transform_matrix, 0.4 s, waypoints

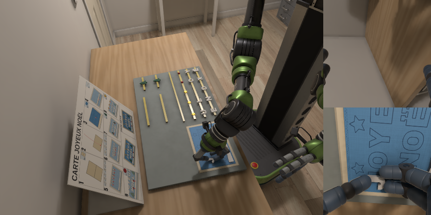R 590 183 24, 2 0 -100, -99 17 -2, 12, tips 0 -16 129, 12 11 129, -12 15 131. L 492 371 143, 94 -5 -34, -34 2 -94, 126, tips 0 75 145, 12 -74 147, -12 -74 147. Base. Camera 869 469 776, -25 -61 -76, -88 47 -9
right matrix: -0.168 -0.985 0.023 0.590 -0.986 0.168 -0.004 0.183 0.000 -0.023 -1.000 0.024; gripper: 0.012; thumb: 0.000 -0.016 0.129; index: 0.012 0.011 0.129; middle: -0.012 0.015 0.131
left matrix: -0.051 -0.343 0.938 0.492 -0.999 0.015 -0.049 0.371 0.003 -0.939 -0.343 0.143; gripper: 0.126; thumb: 0.000 0.075 0.145; index: 0.012 -0.074 0.147; middle: -0.012 -0.074 0.147
base: 0.000 0.000 0.000

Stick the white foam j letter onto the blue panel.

right matrix: -0.167 -0.986 0.023 0.591 -0.986 0.167 -0.004 0.183 0.000 -0.023 -1.000 0.018; gripper: 0.008; thumb: 0.000 -0.013 0.128; index: 0.012 0.012 0.129; middle: -0.012 0.012 0.130
left matrix: -0.051 -0.343 0.938 0.492 -0.999 0.016 -0.049 0.370 0.002 -0.939 -0.343 0.144
base: 0.000 -0.001 0.000
